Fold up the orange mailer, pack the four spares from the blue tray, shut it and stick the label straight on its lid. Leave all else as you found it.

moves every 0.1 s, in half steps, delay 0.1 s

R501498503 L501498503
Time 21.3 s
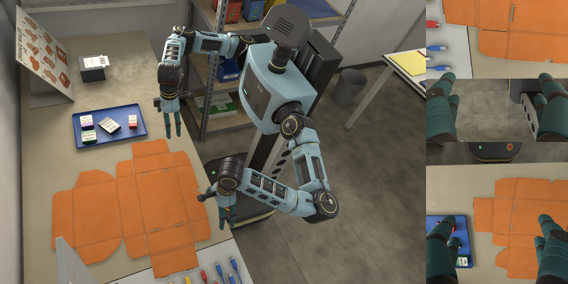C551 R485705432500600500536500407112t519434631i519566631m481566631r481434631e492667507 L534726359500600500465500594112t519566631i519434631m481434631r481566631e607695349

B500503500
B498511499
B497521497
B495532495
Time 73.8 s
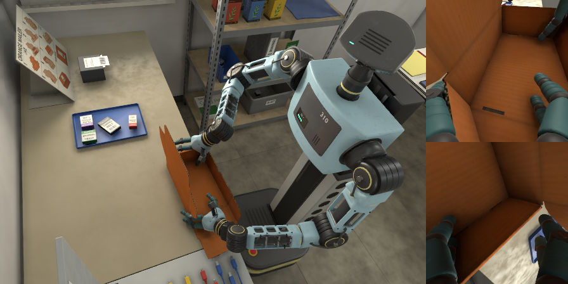C551 R503746425444583504417444500112t519434631i519566631m481567631r481431630e554697496 L518754370445549568578502562103t519560631i519440631m481440631r481560631e623717339

Rr500520506 Li500500499
Rr500521506 Li500499500
Li500500501
Rr500522506 Li500500501r500470503
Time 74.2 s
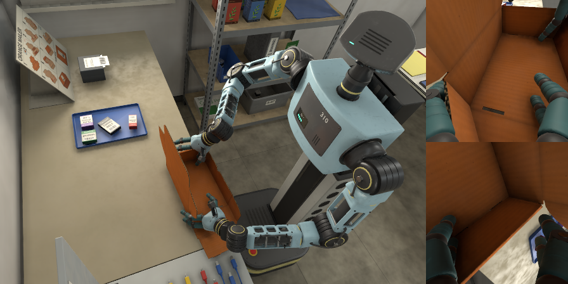C551 R503746425444583504417444500112t519434631i519566631m481567631r481432630e554697496 L517754370445549567578502563104t519560631i519440630m481440631r481560631e623718339

hold
Rr500522506
R492502514r500522506
R495502509510492499500
R501504503r500522506
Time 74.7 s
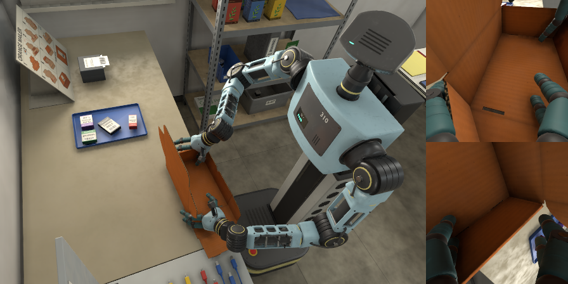C551 R503746425444583504417444500112t519434631i519566631m481567631r481433631e554697496 L517754370445549567578502563104t519560631i519439631m481440631r481560631e623718339

R504504498509492496500 Li500501500
R502506497508492493500
R501508498508492486500r500517504
R497512501507492481500r500514503 Li500502501
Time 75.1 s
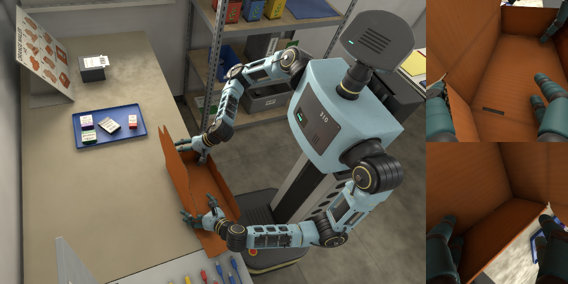C551 R504747424446584505416446498112t519434631i519566631m481567631r481440633e554697495 L517754370445549567578502563104t519560631i519439631m481440631r481559631e623718339

R497514501506492478500r500511503 Lr500471504
R498516503504492477500r500509502
R498518503505492475500i500495503r500506502
R498522503507494476500i500491504r500502500 Lr500472503
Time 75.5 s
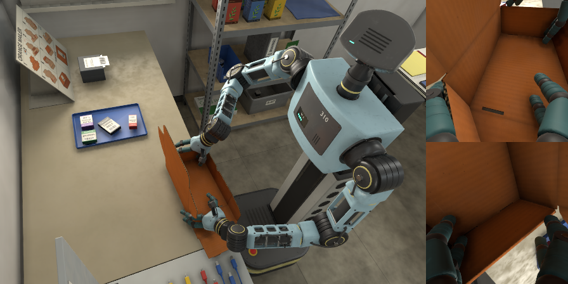C551 R505748424454589504411454496112t519434631i519574627m481567631r481445635e553697494 L518753370445549567578502562105t519560631i519439631m481440631r481559632e623717339

R500526504508494475500i500487506r500499499 Lr500473503
R500526504507496476500i500483508r500496498
R497526505508496479500i500478510r500492498 Lr500474503
Ri500473512r500490497 Li500503501
